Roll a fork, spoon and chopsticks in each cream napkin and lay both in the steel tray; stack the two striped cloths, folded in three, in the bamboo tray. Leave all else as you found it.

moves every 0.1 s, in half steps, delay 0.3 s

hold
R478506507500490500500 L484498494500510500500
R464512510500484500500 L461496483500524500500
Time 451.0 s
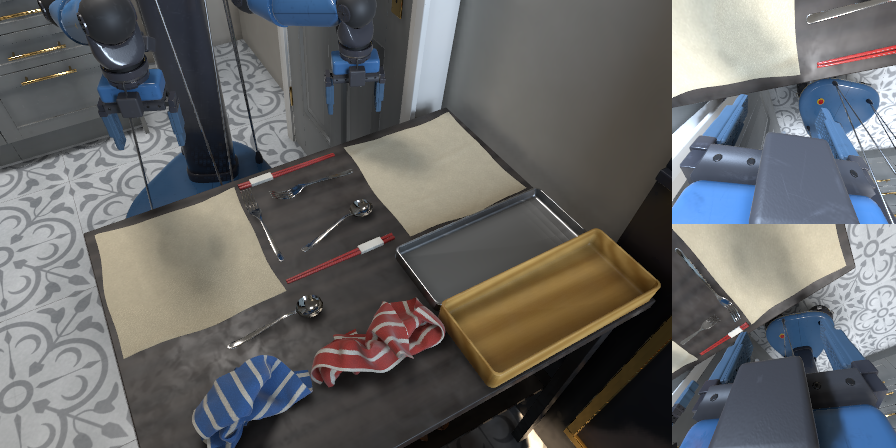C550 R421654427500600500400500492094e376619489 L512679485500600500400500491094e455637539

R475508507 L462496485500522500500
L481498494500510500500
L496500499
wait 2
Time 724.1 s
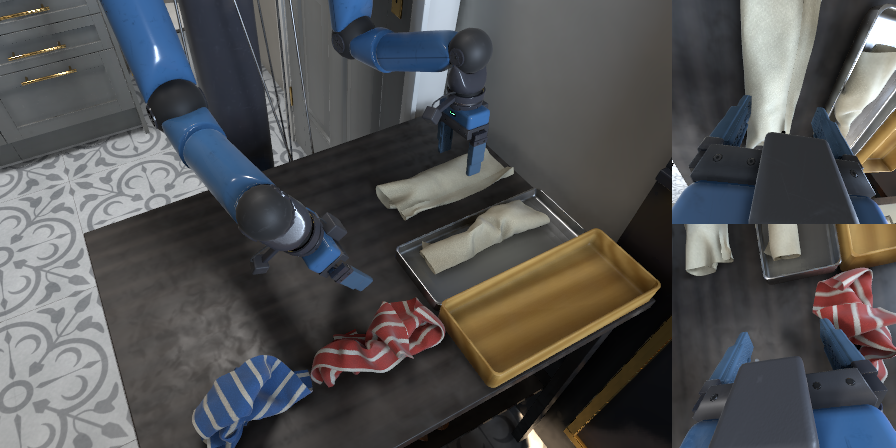C550 R508680381551582526546500411094e435638432 L564683447506599488545487411084e512650512

L489530521509500505500
L494524512505500503495
L497520505
L499518502
L500516500
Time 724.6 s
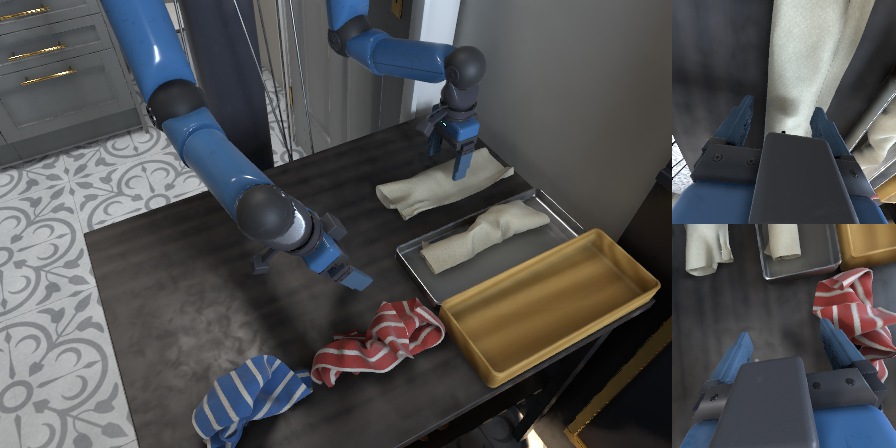C550 R508680381551582526546500411094e435638432 L561693454500600499546499411074e510651514

L500516500
L500516500
L500514500
L500508500
L499504502
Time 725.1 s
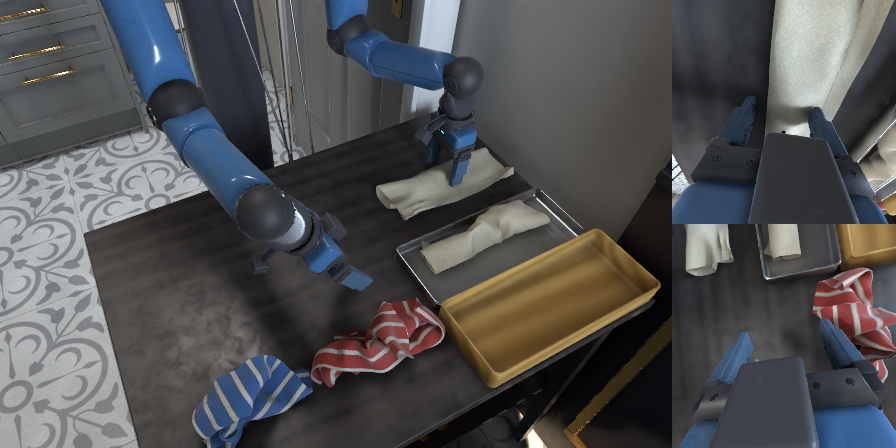C550 R508680381551582526546500411094e435638432 L560698455500600500546500411074e510651515

hold
hold
hold
L500500500500500500495
hold
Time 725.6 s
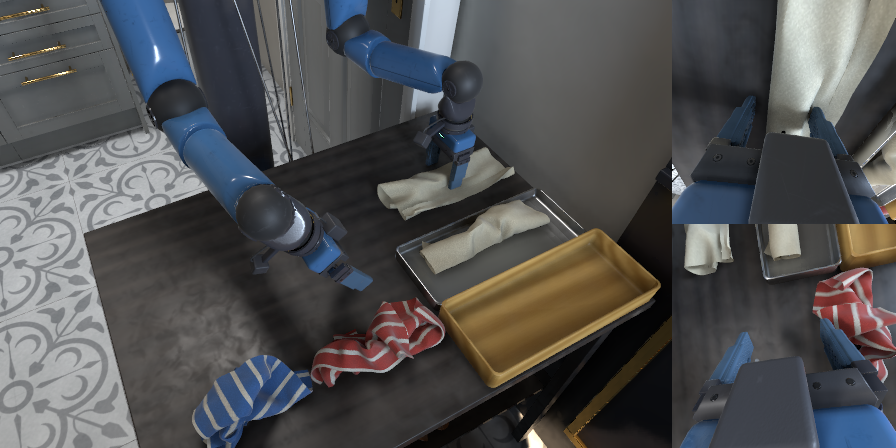C550 R508680381551582526546500411094e435638432 L560700455500600500546500411074e509651516

hold
hold
L500500500500500500495
hold
L500500500500500500495
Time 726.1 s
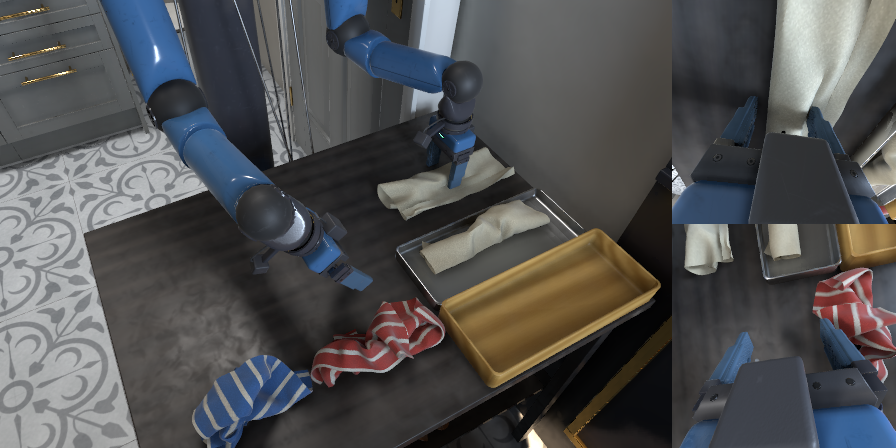C550 R508680381551582526546500411094e435638432 L560700455500600500546500411069e509651516

hold
L500500500500500500495
hold
L497500501502500501495
hold
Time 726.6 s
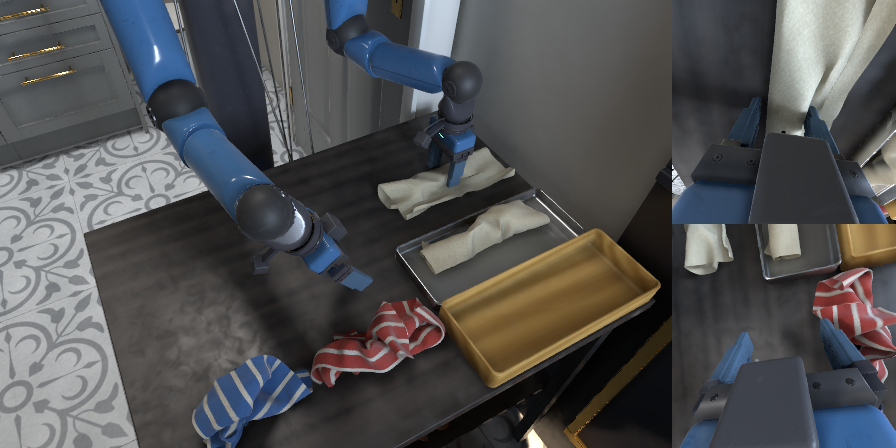C550 R508680381551582526546500411094e435638432 L560700454500600500546500411055e509651516

L500500500500500500495
hold
L500500500500500500497
hold
L499500502500500500495
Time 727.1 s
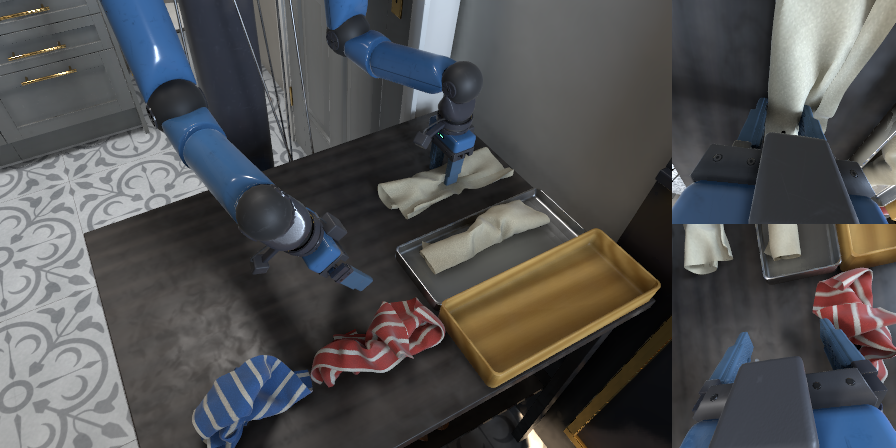C550 R508680381551582526546500411094e435638432 L560700454500600500546500411045e509651515

hold
L500500500500500500497
hold
L500500500500500500495
hold
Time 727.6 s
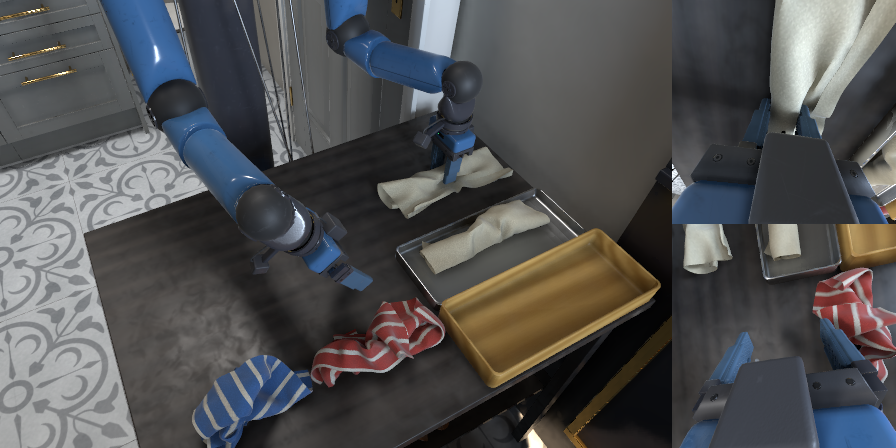C550 R508680381551582526546500411094e435638432 L560700455500600500546500411034e509651516

L500500500500500500495
hold
L500500500500502500495
hold
L499502502500500500495
